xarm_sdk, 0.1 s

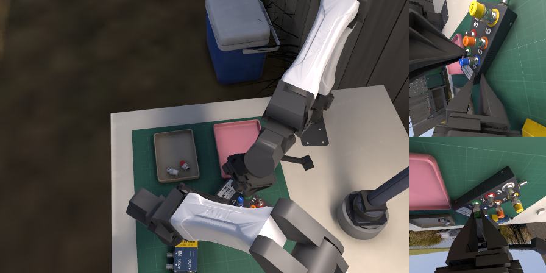R 253 -54 877, 46 19 -87, -38 92 0, 13. L 305 -34 854, -39 -67 -63, 32 55 -77, 15. Camera 364 369 1719, -2 -56 -83, -100 4 0
right.set_servo_cartesian([253.1, -53.8, 877.0, 179.9, 30.1, -157.7])
right.set_gripper_position(152)
left.set_servo_cartesian([305.4, -34.2, 853.7, -129.3, -0.1, 150.0])
left.set_gripper_position(168)

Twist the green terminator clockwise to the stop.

right.set_servo_cartesian([254.4, -54.0, 877.0, 180.2, 30.5, -168.0])
right.set_gripper_position(123)
left.set_servo_cartesian([305.6, -34.2, 853.9, -129.3, 0.0, 150.0])
left.set_gripper_position(166)
